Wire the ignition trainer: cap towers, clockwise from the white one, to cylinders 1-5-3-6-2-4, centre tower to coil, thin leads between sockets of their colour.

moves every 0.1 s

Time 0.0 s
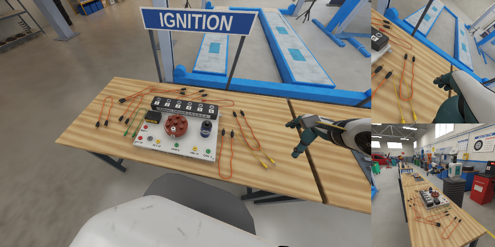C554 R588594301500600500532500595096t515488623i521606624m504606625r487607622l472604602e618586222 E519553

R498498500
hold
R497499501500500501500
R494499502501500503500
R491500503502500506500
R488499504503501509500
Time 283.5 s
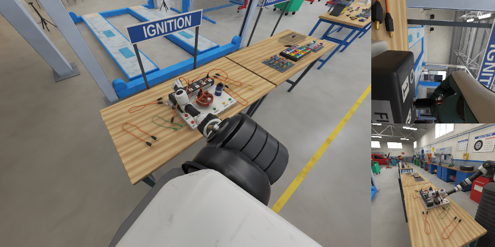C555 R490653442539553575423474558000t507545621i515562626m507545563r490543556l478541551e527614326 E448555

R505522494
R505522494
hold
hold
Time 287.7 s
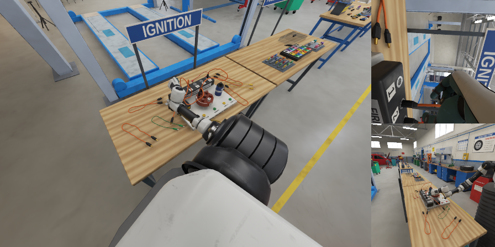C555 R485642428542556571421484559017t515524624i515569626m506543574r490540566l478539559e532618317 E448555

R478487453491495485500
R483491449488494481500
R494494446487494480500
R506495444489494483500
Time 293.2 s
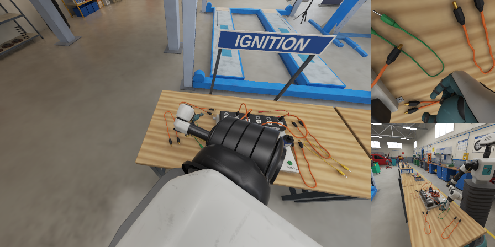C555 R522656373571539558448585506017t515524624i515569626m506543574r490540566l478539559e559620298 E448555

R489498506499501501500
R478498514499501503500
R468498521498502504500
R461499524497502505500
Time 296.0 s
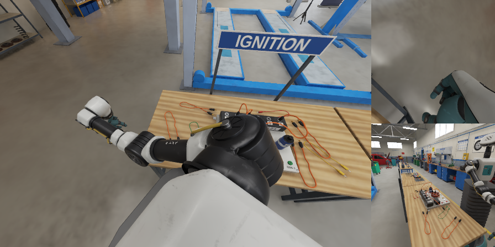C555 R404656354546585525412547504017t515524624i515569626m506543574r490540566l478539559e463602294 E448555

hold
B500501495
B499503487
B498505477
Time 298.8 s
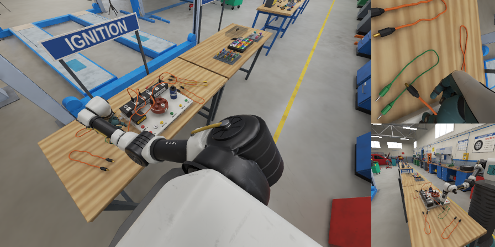C555 R404656354546585525412547504017t515524624i515569626m506543574r490540566l478539559e463602295 E448555

hold
hold
hold
R501498498500500501500
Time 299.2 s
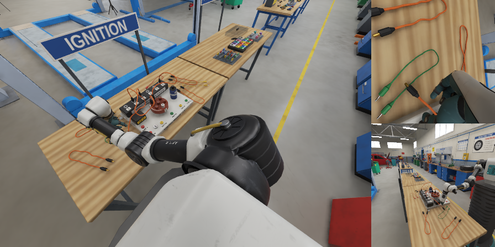C555 R404656354546585525412547504017t515524624i515569626m506543574r490540566l478539559e464602294 E448555

R503498498496502506500
R505498498492504511500
R506501499489506517500
R505504500487507521500
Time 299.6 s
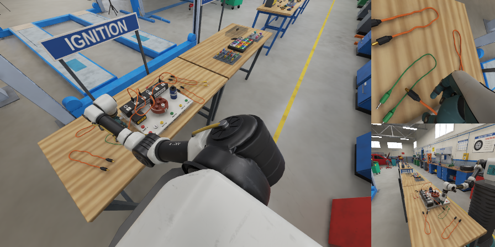C555 R405657353534593514406533504017t515524624i515569626m506543574r490540566l478539559e469608295 E448555

R504507501486507522500
R503508501486506521500
R503508500489505518500
R502509499492504513500
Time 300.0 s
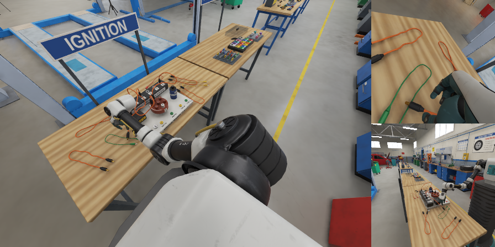C555 R405661353505600494401505509017t515524624i515569626m506543574r490540566l478539559e481616299 E448555

R501512498496502507500
R500513498
R500508499
R500502499
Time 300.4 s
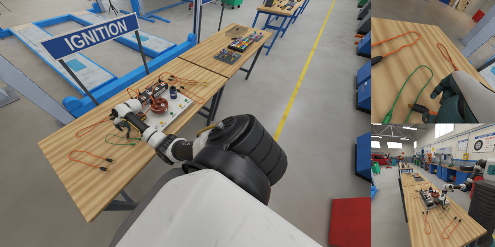C555 R405666353499599490401500511017t515524624i515569626m506543574r490540566l478539559e484617300 E448555

hold
hold
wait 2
R501498497
R502498497
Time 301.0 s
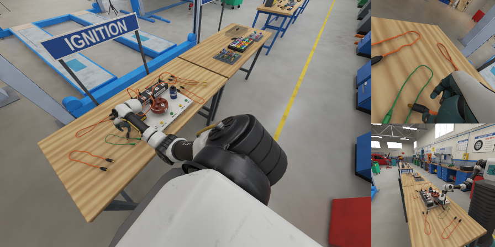C555 R405666353499599490401500511017t515524624i515569626m506543574r490540566l478539559e485617300 E448555

hold
hold
hold
R500505498
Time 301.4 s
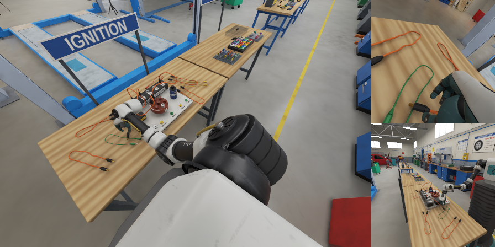C555 R405666352499599490401500511017t515524624i515569626m506543574r490540566l478539559e485618300 E448555

R500512497499500500500
R500516497
R500515498
R500513497
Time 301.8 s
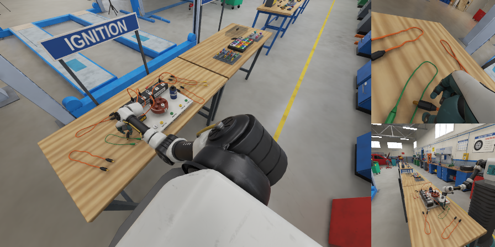C555 R405673352499599489401500511017t515524624i515569626m506543574r490540566l478539559e485618300 E448555

R500510497
R500507498
R500504499
R500502498
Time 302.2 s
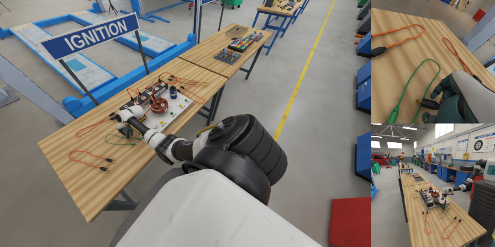C555 R405677351499599489401500511017t515524624i515569626m506543574r490540566l478539559e484617300 E448555

hold
hold
hold
R499498500t500505500i500494500
R499499500
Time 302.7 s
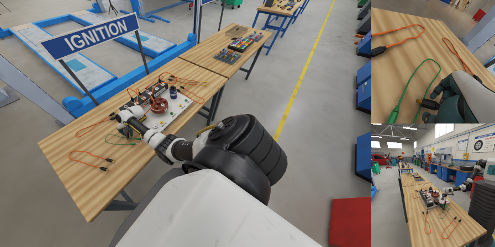C555 R405677351499599489401500511016t515525624i515568626m506543574r490540566l478539559e484617300 E448555

R499499500i500494500
Rt499504500i500494500
Rt499504500i500494500
Rt500504500i501494500
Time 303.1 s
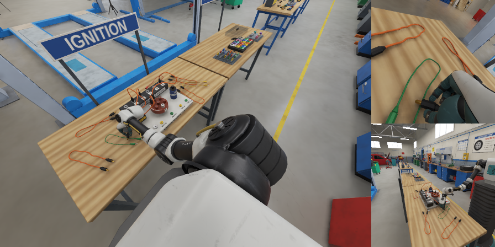C555 R404677352499599489401500511007t515530625i515561626m506543574r490540566l478539559e484617300 E448555

Rt500504499i501494498
Rt502514495i503485494m500500498r500500498l501500498
Rt502524491i504476489m500500497r500500497
Rt503527489i504475488l501500497
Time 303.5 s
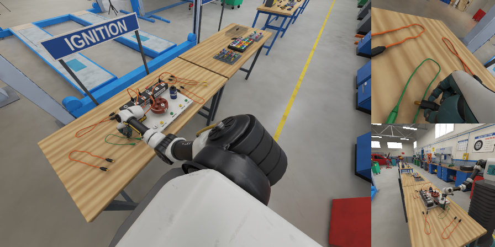C555 R404677352499599489401500511004t515532624i519558625m506543572r490540564l479539557e484617300 E448555

Ri503475488m500500497r500500497
Rt505523492i500478490m500500497r500500497l501500498
Rt504514496i499485494m500500497l501500498
Rt504511497i500488496m500500497r500500497l500500498
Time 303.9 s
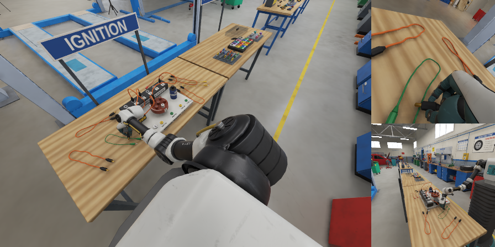C555 R404677352499599489401500511004t512531624i516558625m506543569r490540561l479539555e484617300 E448555

Rt504513497m500500497l500500498
Rt504514496i502487496m500500497r500501497l500500498
Rt505516495i503485495m500500497r500501497l500501498
R500493499t505523492i504479491m500500497
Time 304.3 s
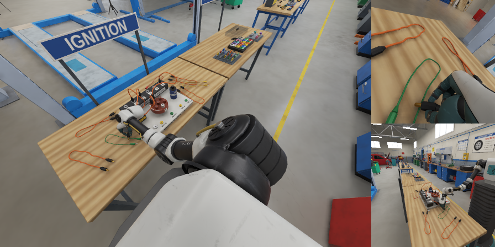C555 R404677352499599489401500511005t512531624i517557625m506544565r490540558l479540552e484617300 E448555

R500486499t505524491i504478490m500501498r500501498l500501499
R501479499t505526491i504477490l500501499
R501475498502498501500t506526490m500501499r500501499
R503467501505495502500t506527490i505476489r500501499l500501499
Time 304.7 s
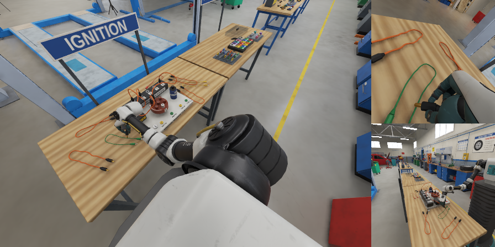C555 R405669352498600491400499509005t512531624i516557625m506545563r490541557l478541551e485618299 E448555

R506458504508492503500t506528489r500502499
R509450508511490504500t507532487i506472486
R511446510512488505500t507535485i506469483
R512445511512487505500t508538482i507466480
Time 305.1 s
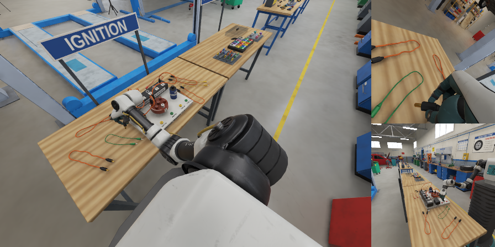C555 R408651356492600504400493495005t511531624i516556625m506545563r490543556l478542551e488619301 E448555

R513445512513487505500t509540480i508464478
R516447516513487505500
R519451521512488505500t512540480
R524458527512488505500
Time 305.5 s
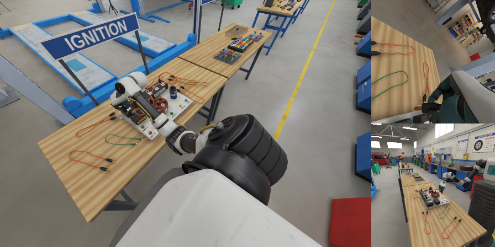C555 R415626365481596522405487472003t507532624i517555625m506545563r490543556l478542551e494617310 E448555

R529466532512487505500
R533476537513487505500
R535485541513488506500t515540480i507466480
R536494542512488506500
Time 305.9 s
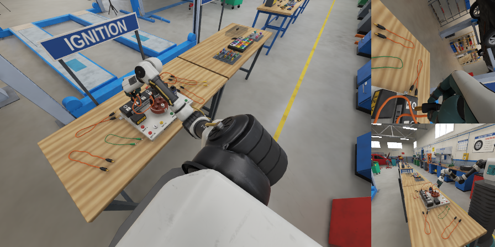C555 R427618380470589534412487455003t507532624i517555625m506545563r490543556l478542551e511611326 E448555

R537499542513487505500
R536505541513487505500
R535509541513488506500t516540479i507467479
R533515539512488506500
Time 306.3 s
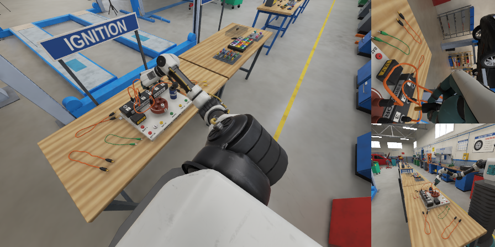C555 R441620399456579543423491437003t507532624i517555625m506545563r490543556l478542551e528602336 E448555

R531522535512488505500
R526528529512489504500
R520532523511490504500t517540480i507467480
R512531513509492503500
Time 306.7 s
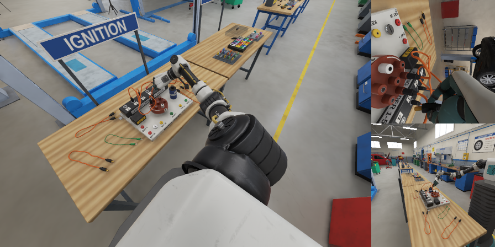C555 R453633414442567547435497424003t508532624i517554625m506545563r490543556l478542551e529597339 E448555

R504526503506495502500
R501521498504497501500
R500516497t517541479
R500508498
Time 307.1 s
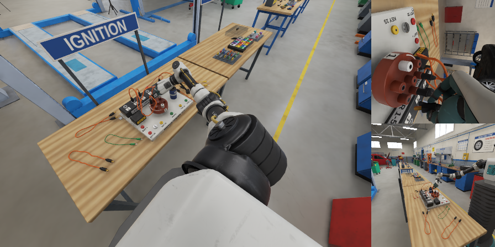C555 R453642414439564547438500421003t509531624i517554625m506545563r490543556l478542551e525597339 E448555

hold
hold
R500498498t518541479i507468480
hold
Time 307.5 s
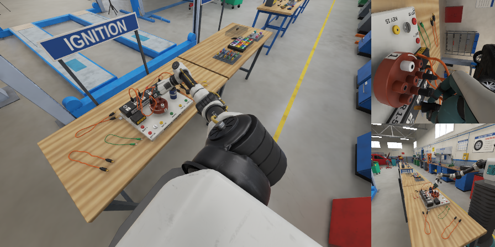C555 R453643414440564547438500421004t509531624i517555625m506545563r490543556l478542551e525597339 E448555

R500500497497500502500
R499502495495500504500
R498504494493500505500
R498505494493500506500t505542479i508467481
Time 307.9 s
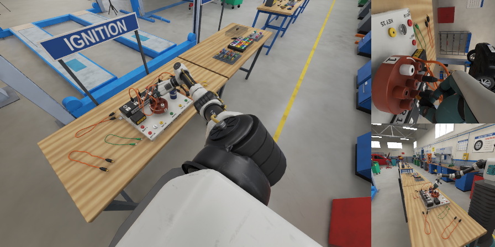C555 R453644413437564543439492421004t524531624i516555625m506545563r490543556l478542551e522596340 E448555

R498503495t499540479i508467480
R499503496498500502500t496539480i508466480
R501502498
R501502498t495538481i508465479
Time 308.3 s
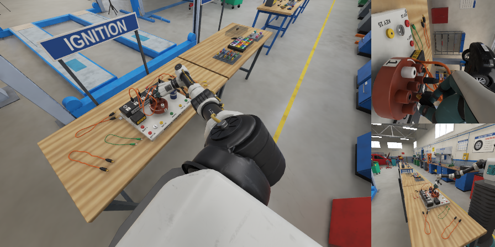C555 R452647412434563540439486422003t526533624i516556625m506545563r490543556l478542551e519594341 E448555

R501501498
R500500498t494538481i508464478
R500499497
hold
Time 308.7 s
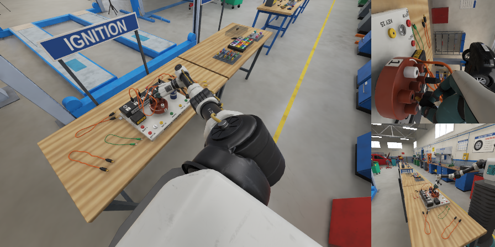C555 R452648412434563540439486422004t521532624i516557625m506545563r490543556l478542551e518594341 E448555

Rt497539480i508463477
hold
R501498498
hold
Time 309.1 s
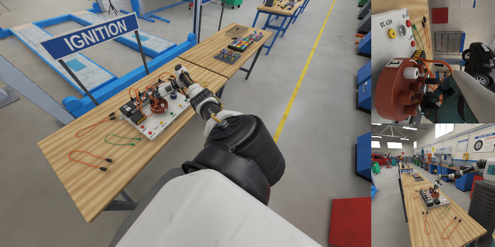C555 R452648412434563540439486422004t515532624i516557625m506545563r490543556l478542551e518594341 E448555

R501499499
hold
R501499499t503538481
hold
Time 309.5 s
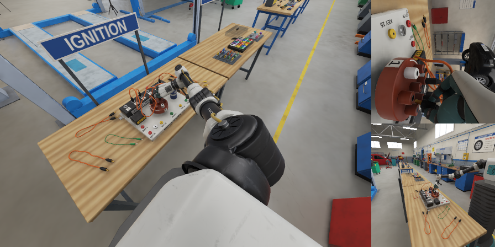C555 R452648412434563540439486422004t515533624i516557626m506545563r490543556l478542551e517593342 E448555

hold
R501495499
R501492499
R501490499
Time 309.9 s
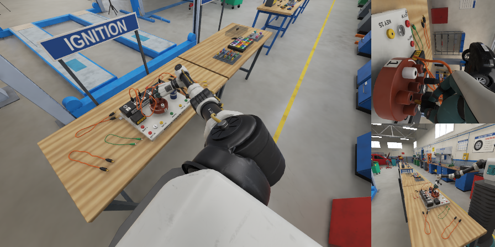C555 R452647412434563540439485422004t514533624i516557625m506545563r490543556l478542551e519594341 E448555

R501490499
Rt502538481i508462476
R501495498
R500497497501500500500t511536482
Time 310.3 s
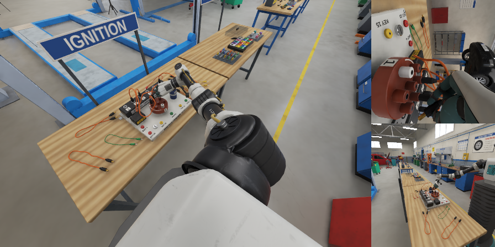C555 R452645412434563540439486422000t499536621i518551624m506545563r490543556l478542551e520595341 E448555

Rt522535484i506469480
Rt525532486i503483489
Rt511513494i499502504r499500500
Rt509510496i499503505
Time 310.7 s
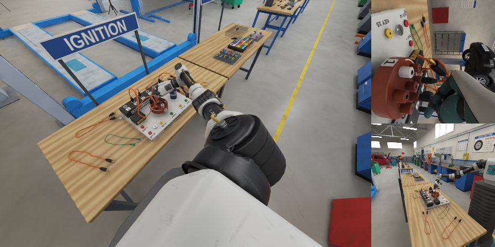C555 R452645412434563540439486422000t510559613i522525610m506546563r490543556l478542551e521595340 E448555

Rt506481511i495526516m500497512r500497510l501497509
Rt504477511i495525515m500497511
hold
Rt505489505r500500503
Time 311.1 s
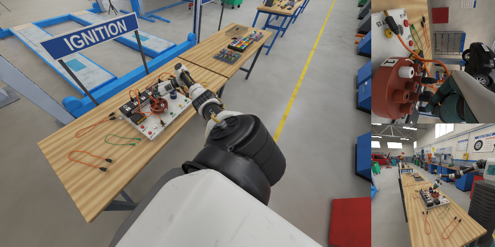C555 R452645412434563540439486422000t509550620i519537620m506543574r490540565l479539559e521595340 E448555

hold
Rt505490504i498513505
Rt506487504i498517505
R502495497t506476503i498529504
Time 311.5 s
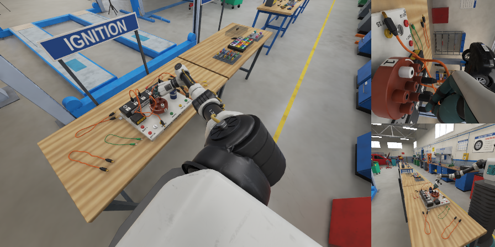C555 R452645412434563540439486422000t508547621i519541621m506544574r490540566l479539560e521595340 E448555

R504493496i498529505
R504494496t505481502
R502495496
R505487495t500498500
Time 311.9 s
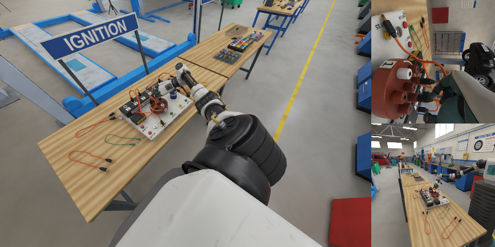C555 R453643411434563540439486422016t513525624i517568626m506544574r490540566l479539560e524596340 E448555

R509476493i499501500
R513465491t501500501
R513459490
R510461491t502500500i499500499
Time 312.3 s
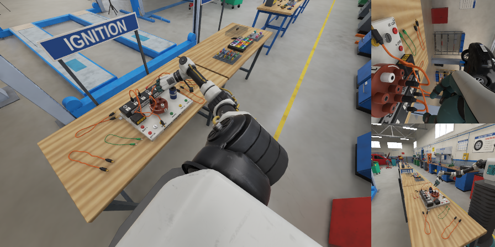C555 R458629408434563541439487422017t514524625i516569626m506544574r490540566l479539560e537595339 E448555

R506467493t501500500
R503474496i499500500
R502481497
R501489497
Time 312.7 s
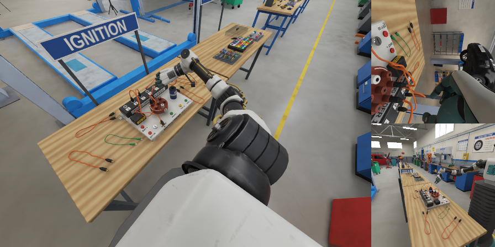C555 R460620407434563541439487422017t515524624i515569626m506544574r490540566l479539560e544591340 E448555

hold
hold
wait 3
R499499499
hold
